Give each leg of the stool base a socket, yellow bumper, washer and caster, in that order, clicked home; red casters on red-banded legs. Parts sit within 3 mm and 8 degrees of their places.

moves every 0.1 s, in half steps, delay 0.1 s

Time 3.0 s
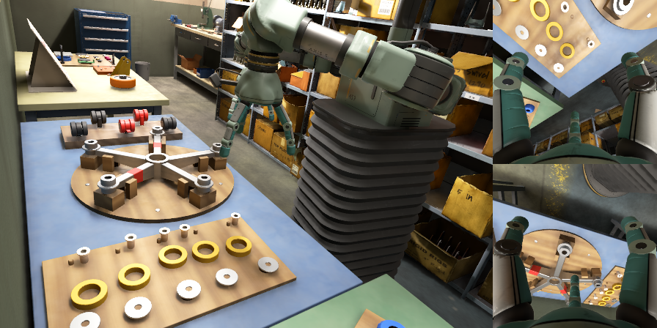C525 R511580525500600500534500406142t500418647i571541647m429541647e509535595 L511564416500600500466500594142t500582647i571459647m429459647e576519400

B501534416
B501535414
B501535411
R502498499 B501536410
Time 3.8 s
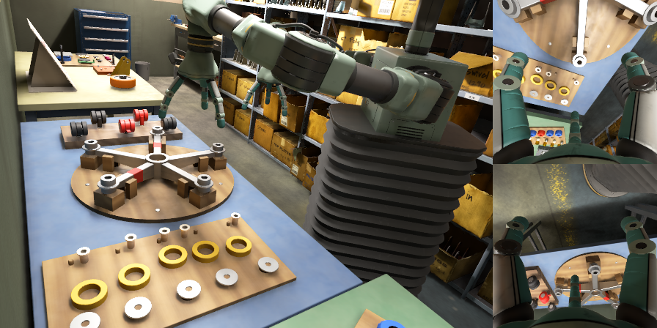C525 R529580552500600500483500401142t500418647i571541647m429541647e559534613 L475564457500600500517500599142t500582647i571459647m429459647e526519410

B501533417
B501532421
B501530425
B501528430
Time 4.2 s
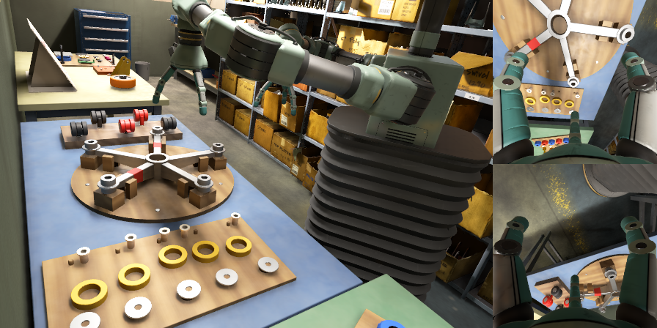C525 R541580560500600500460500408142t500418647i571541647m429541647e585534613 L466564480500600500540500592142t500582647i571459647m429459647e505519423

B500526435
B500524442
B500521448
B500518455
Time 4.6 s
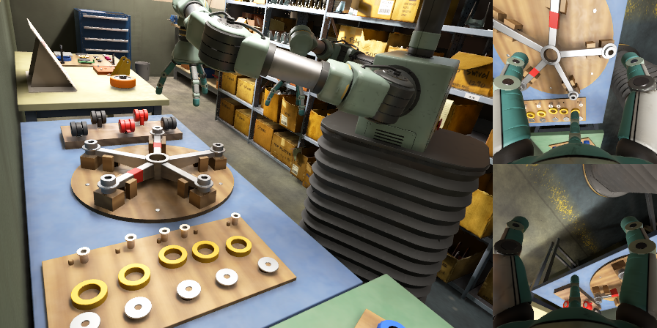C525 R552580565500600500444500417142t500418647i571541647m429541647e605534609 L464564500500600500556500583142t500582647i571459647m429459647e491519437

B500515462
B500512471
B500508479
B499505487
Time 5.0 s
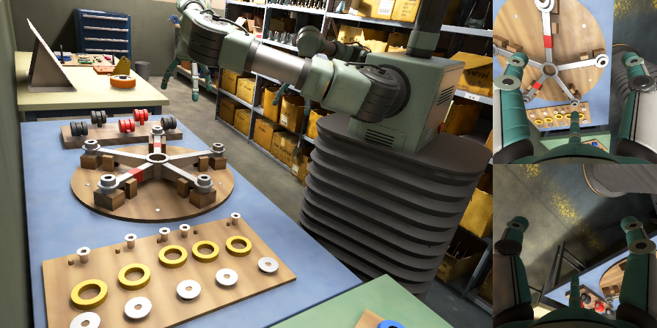C525 R558580566500600500435500424142t500418647i571541647m429541647e616534604 L464564512500600500565500576142t500582647i571459647m429459647e484519446

hold
hold
hold
hold
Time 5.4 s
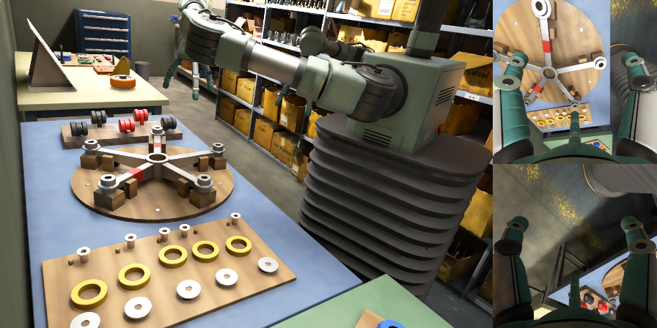C525 R560580567500600500433500426142t500418647i571541647m429541647e618534603 L464564514500600500567500574142t500582647i571459647m429459647e483519448

L501498496t500499500i499501500m501501500
L498502479t500491500i492505500m508505500
L493506457t500488500i490506500m510506500
L486512423t500489500i490505500m510505500
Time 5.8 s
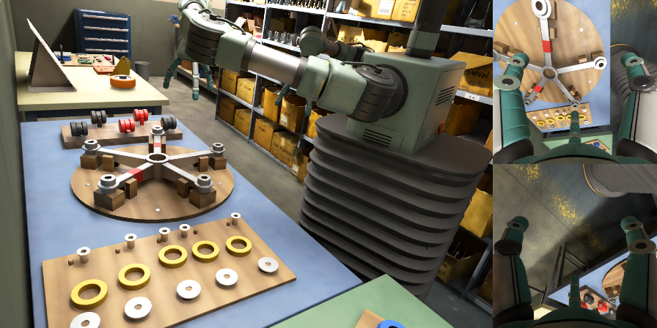C525 R560580567500600500433500426142t500418647i571541647m429541647e618534603 L464564514500600500567500574142t500579647i568461647m432461647e482519447

L479520397500502500500t500492500i490505500m509505500
L474528377t500494500i490505500m510505500
L471534367t500495500i491506500m510506500
L471536365500502500500t500495500i491506500m509506500
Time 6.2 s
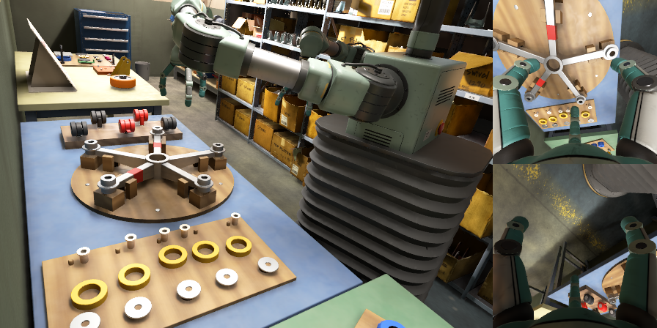C525 R560580567500600500433500425142t500418647i571541647m429541647e618534603 L461567500500600500567500574113t500566647i555468647m444468647e481522433

L471538365500502500500t500493500i490506500m510506500
L471538367t500492500i490506500m510506500
L471540365498502499500t500491500i490506500m510506500
L471540365498502499500t500492500i490506500m510506500
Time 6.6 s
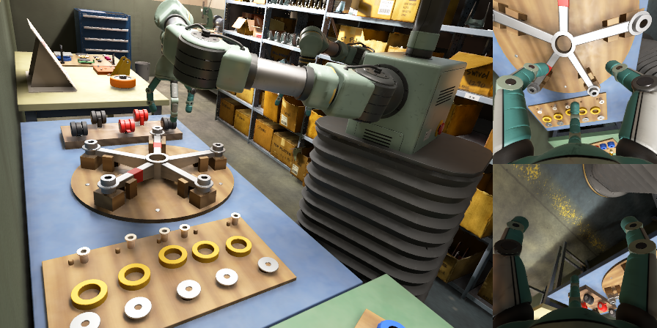C525 R560580567500600500433500426142t500418647i571541647m429541647e618534603 L456572481500600500568500573093t500560647i545474647m455474647e483526413

L473542366t500492500i489506500m511506500
L472542368500504500500t500492500i489506500m511506500
L472542368t500489500i489506500m511506500
L472542368t500488500i495503500m505503500
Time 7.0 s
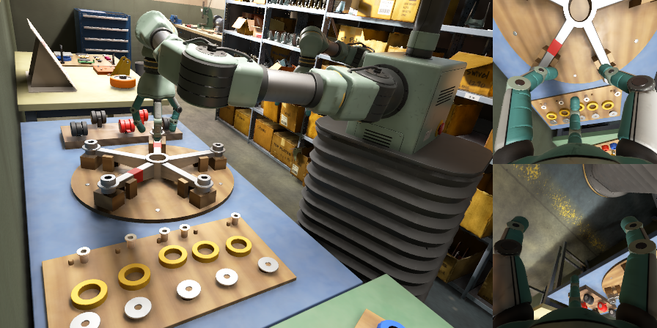C525 R560580566500600500433500426142t500418647i571541647m429541647e618534603 L451580459500600500569500573068t500549647i533481647m467481647e488530397

L472544368499502502500t500488500i495503500m505503500
L472544370499502502500t500487500i496502500m504502500
L472546370t500496499i494503498m506503498
L472546370t500485494i479512490m521512490
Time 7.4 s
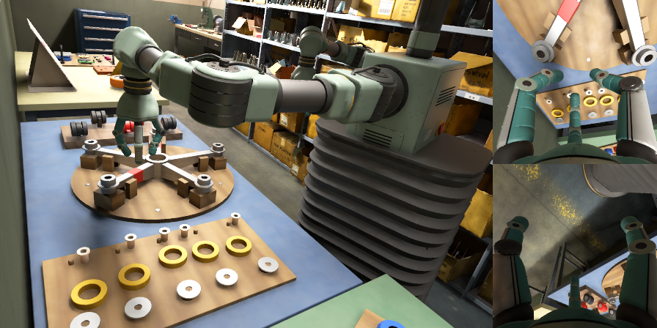C525 R560580566500600500433500426142t500418647i571541647m429541647e618535603 L445588435500600500570500571043t500533647i524486647m476486647e495533384

L472548370500502500500t500496499i497502499m503502499
L472548370t500486496i487507494m513507494
L472550370t500503503i510494505m490494505
L474552370499502502500
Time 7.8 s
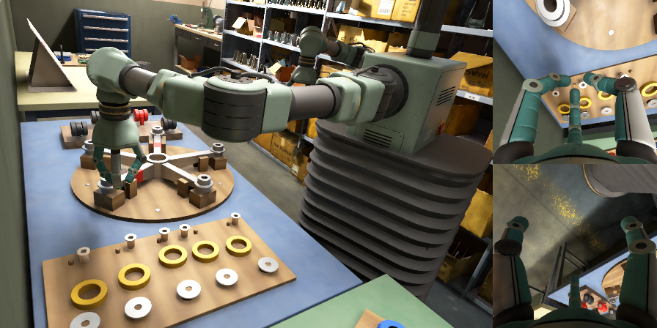C525 R560580566500600500433500426142t500418647i571541647m429541647e618535603 L441596416500600500571499571020t500524644i513492643m487492643e501536377

L475554375m489494504
L477554388498502501500
L480550407i502499500
L487540434
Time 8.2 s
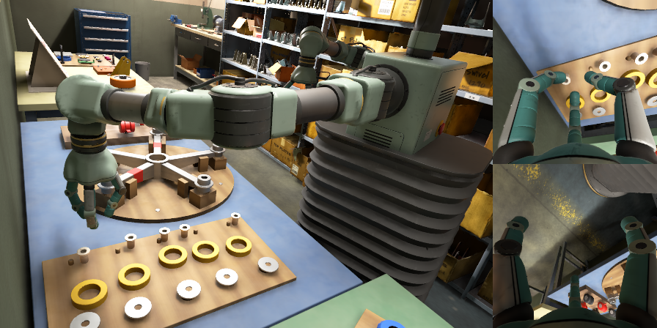C525 R560580566500600500433500426142t500418647i571541647m429541647e619535603 L435606393500600500571499570034t500526647i521487647m478487646e503537374

L493530459
L498518479
L501512490
hold
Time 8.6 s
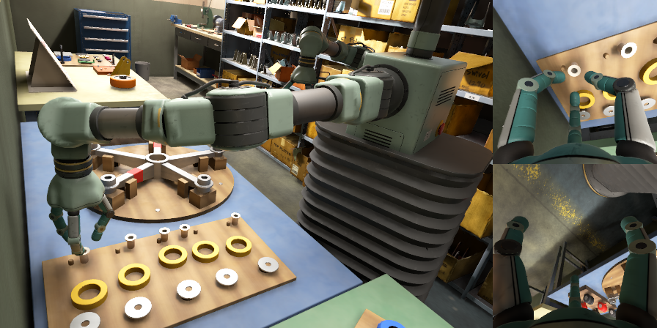C525 R560580567500600500433500426142t500418647i571541647m429541647e619535603 L433612384500600500572500570036t500526647i522487647m478487646e502538375

hold
hold
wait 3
L506492502
hold
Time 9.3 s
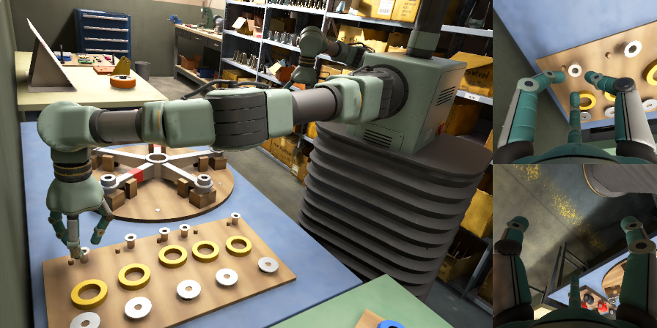C525 R560580567500600500433500426142t500418647i571541647m429541647e619535603 L433613383500600500572500570036t500526647i522487647m478487646e502539375

L506492502
hold
hold
hold
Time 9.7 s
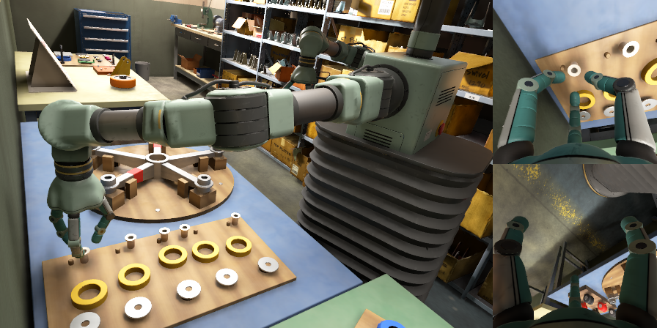C525 R560580567500600500433500426142t500418647i571541647m429541647e619535603 L433613383500600500572500570036t500526647i522487647m478487646e502538375

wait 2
L500504508
L496514515
L495528517
L498538514502500501500t500495500i497502500m503502500
L500538506i496503500m504502500
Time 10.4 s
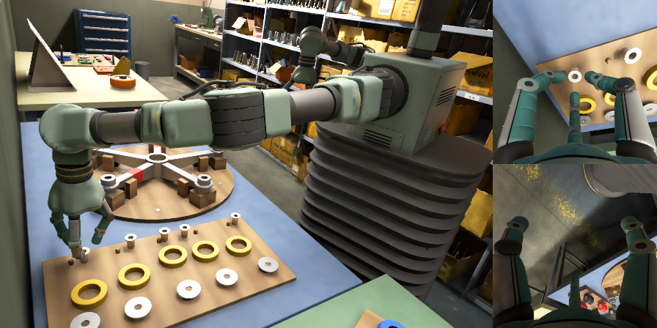C525 R560580566500600500433500426142t500418647i571541647m429541647e619535603 L433615385500600500572500570036t500526647i522487647m478487646e501539376

L503530503t500495500m504502500
L504518501t500495500i496503500m504502500
Lt500495500i496502500m504502500
Lt500495500i496502500m504502500
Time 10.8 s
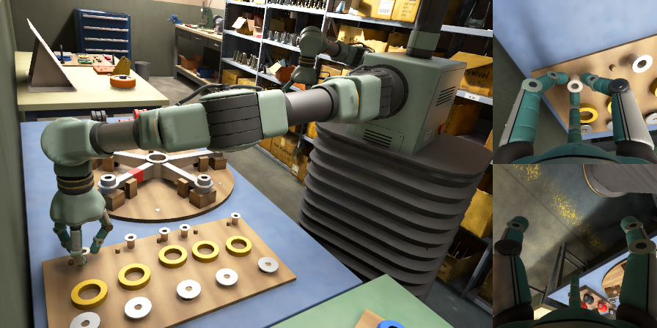C525 R560580566500600500433500426142t500418647i571541647m429541647e619535603 L432621386500600500572500570025t500520647i518490647m482489646e500541378

Lt500495500i495502500m504503500
Lt500495500i495502500m504503500
L502492501t500495500i495503500m504503500
L502476501t500499499i499501499m501501499
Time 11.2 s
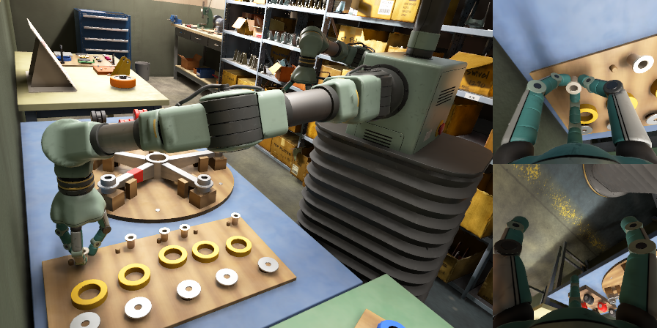C525 R560580567500600500433500426142t500418647i571541647m429541647e619535603 L432622386500600500572500570014t500514647i513492647m486492647e500541378

L501456504t500495497i493505496m508504496
L500432523t500490494i487508491m514507492
L499416548t500487493i483509490m517509490
L497412578
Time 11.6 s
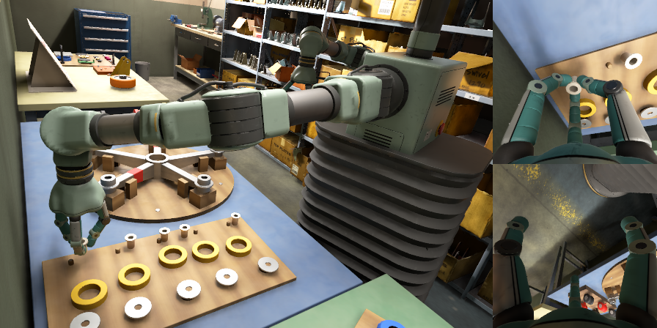C525 R560580566500600500433500426142t500418647i571541647m429541647e619535603 L432615388500600501572500570010t500512646i512493646m487493646e500539377

L494416598
L491426614t500489495
L489436622
L490446626
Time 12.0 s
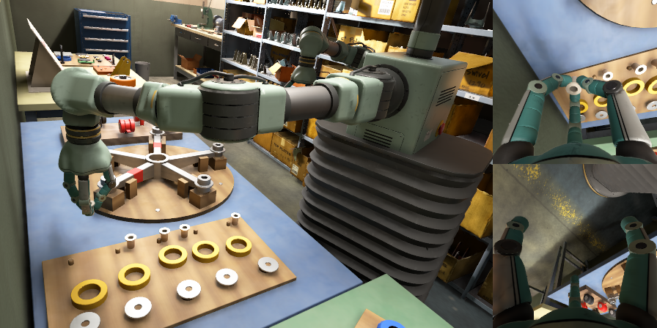C525 R560580567500600500433500426142t500418647i571541647m429541647e619535603 L431602403500600500572500570010t500511646i512493646m488493646e498537380

L491454630
L490464632
L491476628
L492494610
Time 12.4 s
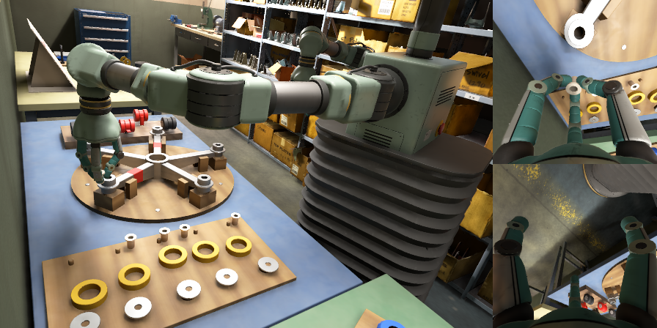C525 R560580567500600500433500426142t500418647i571541647m429541647e618535603 L428595424500600500572500570010t500511646i512493646m488493646e492535389

L495510584
L499520549
L500522523
L502514507
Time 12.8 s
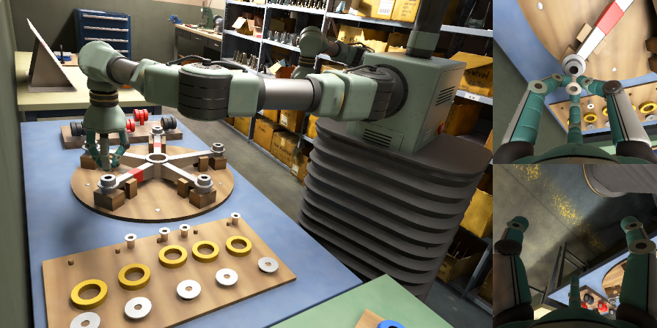C525 R560580567500600500433500426142t500418647i571541647m429541647e618534603 L427597438500600500572500570010t500511646i512493646m488493646e487536399

hold
hold
hold
Le495490511
L501500502
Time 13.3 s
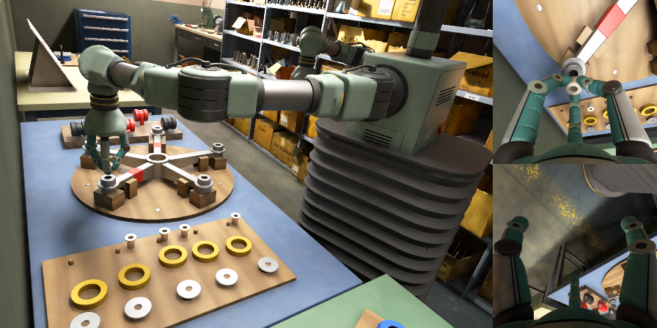C525 R560580567500600500433500425142t500418647i571541647m429541647e618534603 L427599438500600500572500570010t500511646i512493646m488493646e487537400

L498504506
L498506508
L500508506
L501510502
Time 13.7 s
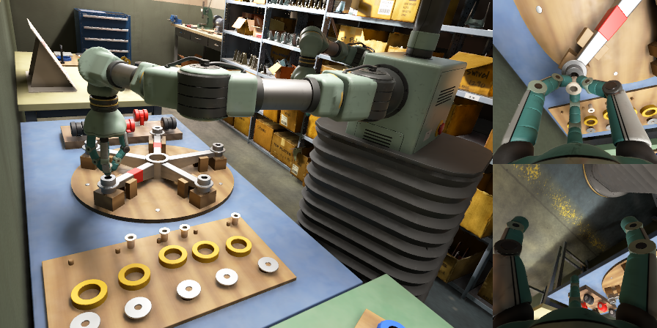C525 R560580567500600500433500426142t500418647i571541647m429541647e618534603 L426600439500600500572500570010t500511646i512493646m488493646e487536401

L502510501
L504512499
L504512499
L504512499
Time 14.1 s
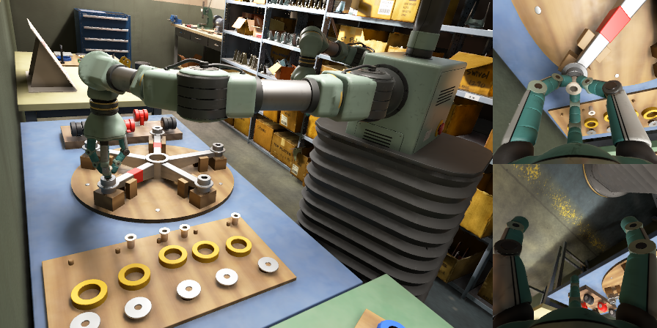C525 R560580567500600500433500426142t500418647i571541647m429541647e618534603 L426602439500600500572500570010t500511646i512493646m488493646e486537401

L502512501
L502510501
L504496501
hold
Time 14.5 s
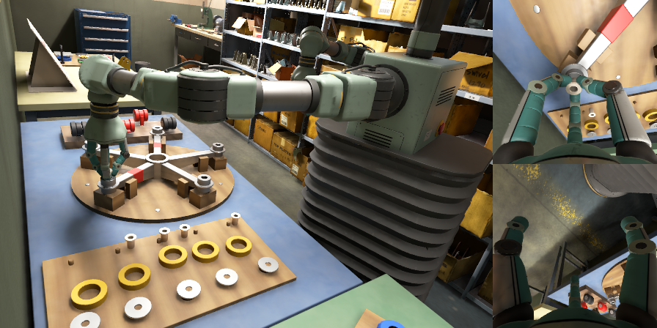C525 R560580566500600500433500426142t500418647i571541647m429541647e618534603 L426604439500600501572500570010t500511646i512493646m488493646e486538401

hold
hold
hold
hold
L502494501
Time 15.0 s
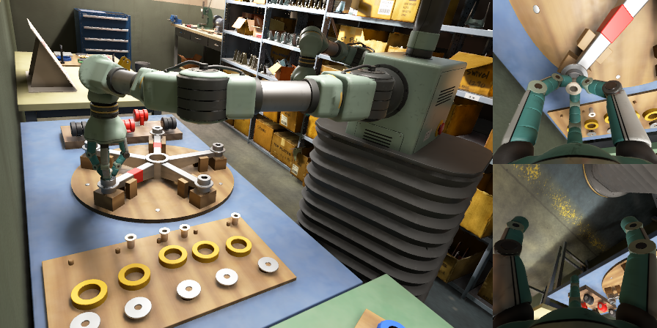C525 R560580566500600500433500425142t500418647i571541647m429541647e618535603 L426604439500600500572500570010t500511646i512493646m488493646e486538401

Lt500492496i488506494m512506494
Lt500497499i496502498m504502498
L504494501t500501500i501500500m499500500
Lt500502500i502499500m498499500
Lt500503500i503499500m498499500
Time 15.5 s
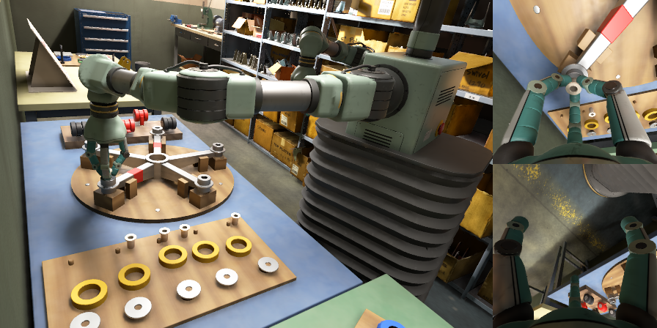C525 R560580567500600500433500426142t500418647i571541647m429541647e618534603 L426603439500600500572500570012t500512646i513492646m486492646e486538402

Lt500504500i503498500m497498500
Lt500509500i506497500m494496500
Lm496498500
hold
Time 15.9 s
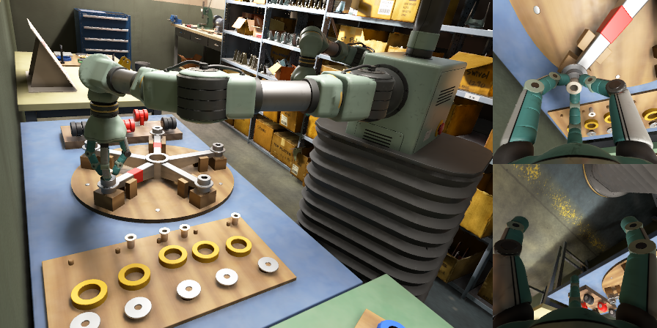C525 R560580567500600500433500426142t500418647i571541647m429541647e618534603 L426603439500600500572500570021t500518646i516490646m483490646e486538401

hold
L502496499t500496500i497502500m503502500
L503490497i496502500m504502500
L503486497t500496500i496502500
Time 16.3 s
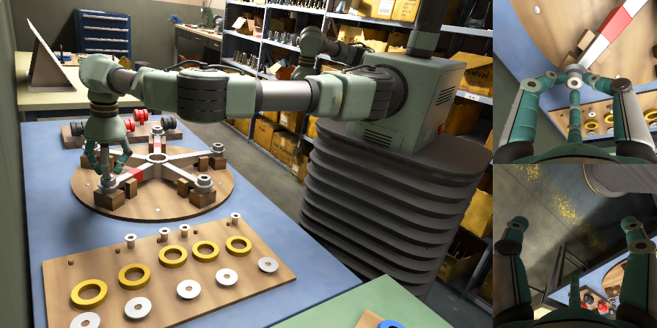C525 R560580567500600500433500426142t500418647i571541647m429541647e618534603 L426603439500600500572500570025t500521646i518489646m482490646e486538401

L503486497t500496500i496502500m504502500
Lt500496500i496502500m504502500
Lt500496500i496503500m504502500
Lt500496500i496503500m504502500
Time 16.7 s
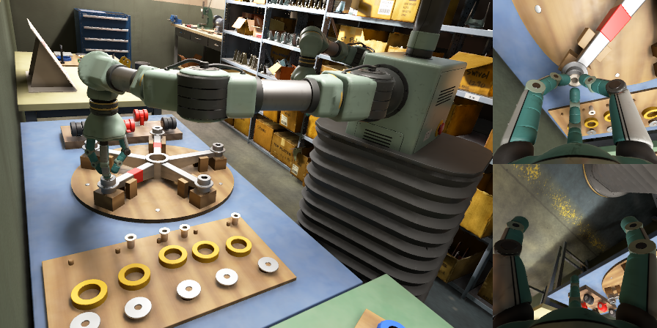C525 R560580567500600500433500426142t500418647i571541647m429541647e618534603 L426602439500600500572500570015t500515646i514492647m486492646e486537401

Lt500496500i496503500m504502500
L504500501t500496500i496502500m504503500
L504506501t500496500i495502500m504503500
L504512501t500496500i495502500m504503500
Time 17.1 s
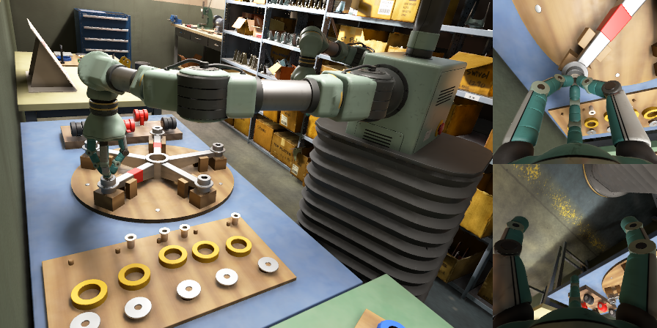C525 R560580567500600500433500426142t500418647i571541647m429541647e618534603 L426602439500600500572500570005t500511646i509495647m491495647e486537401

L502516501t500496500i495503500m505502500
L504522499t500496500m504502500
L504530499t500497499i496503498m505502498
L502536499t500491495i489506493m511506493
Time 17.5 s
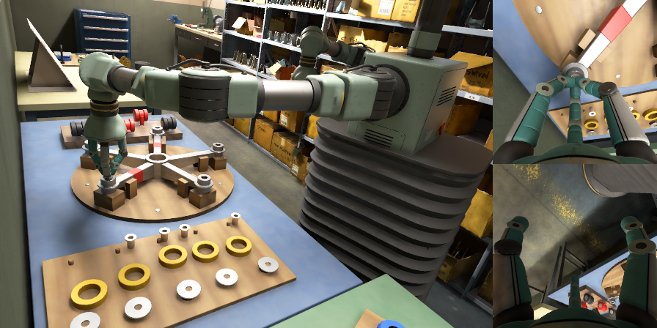C525 R560580567500600500433500426142t500418647i571541647m429541647e618534603 L426602439499600501572500570000t500508647i506496647m493497647e486538401

L502538499t500487493i484510489m517509489
L502534499t500487492i483510488m518510488
Lt500488493
Lm517510489
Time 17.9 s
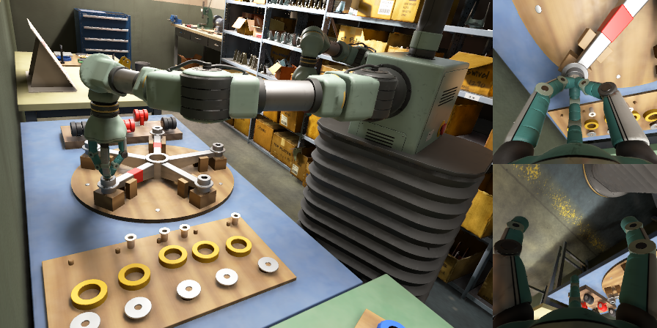C525 R561580567500600500433500425142t500418647i571541647m429541647e618535603 L426603439499600501571500570000t500506646i505497646m494496646e486538402

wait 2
L502512499
L505490497i484510490m517510490
L513468485t500496497i492505494m509506494
L526450466t500509500i506497499m495497499
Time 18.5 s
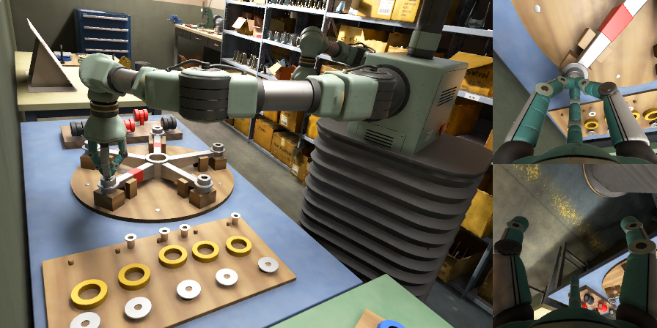C525 R560580567500600500433500426142t500418647i571541647m429541647e618535603 L426603439500600500572500570000t500506646i505496646m494497646e486538402

L548450432t500518500i516491500m485491500
L570468405t500517501i516490501m484490501
L579496387
L580520383
